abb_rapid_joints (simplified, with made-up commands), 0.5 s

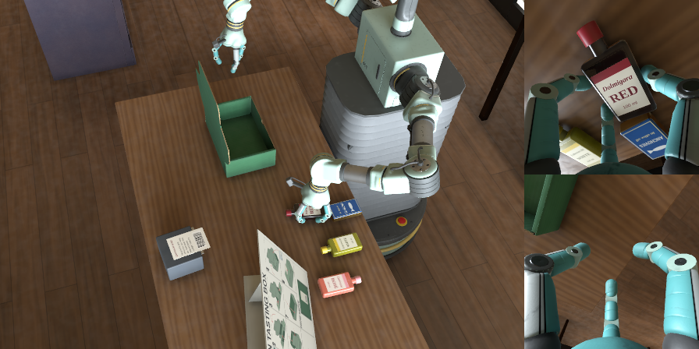R joints 116 45 -113 98 -102 88 -69, 543 -248 149, 17 9 -98, 5 -100 -8, 61, tips 0 -38 147, 33 19 147, -33 19 147. L joints 112 66 -125 112 -114 80 -80, 448 379 20, 10 -2 -99, -20 -98 0, 59, tips 0 48 147, 25 -22 145, -24 -22 145. Torso joints 246. Base. Camera 906 1322 1586, -18 -58 -80, -96 29 1
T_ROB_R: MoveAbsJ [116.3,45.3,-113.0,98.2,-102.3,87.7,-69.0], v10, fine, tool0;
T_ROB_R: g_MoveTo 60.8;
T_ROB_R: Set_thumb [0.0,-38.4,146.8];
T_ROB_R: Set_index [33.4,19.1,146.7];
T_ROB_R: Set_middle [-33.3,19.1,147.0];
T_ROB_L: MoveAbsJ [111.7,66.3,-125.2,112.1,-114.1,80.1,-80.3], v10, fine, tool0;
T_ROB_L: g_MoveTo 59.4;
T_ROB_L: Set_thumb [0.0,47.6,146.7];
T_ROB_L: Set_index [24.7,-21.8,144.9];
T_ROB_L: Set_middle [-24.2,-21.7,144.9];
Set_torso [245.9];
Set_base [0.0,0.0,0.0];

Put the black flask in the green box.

T_ROB_R: g_MoveTo 61.2;
T_ROB_R: Set_thumb [0.0,-38.5,146.8];
T_ROB_R: Set_index [33.7,18.8,146.1];
T_ROB_R: Set_middle [-33.3,19.3,146.8];
T_ROB_L: MoveAbsJ [121.9,64.0,-121.9,111.9,-109.7,92.5,-85.3], v150, fine, tool0;
T_ROB_L: g_MoveTo 46.9;
T_ROB_L: Set_thumb [0.0,30.2,144.2];
T_ROB_L: Set_index [19.4,-11.8,142.7];
T_ROB_L: Set_middle [-18.2,-11.6,142.7];
Set_base [0.1,0.0,0.0];
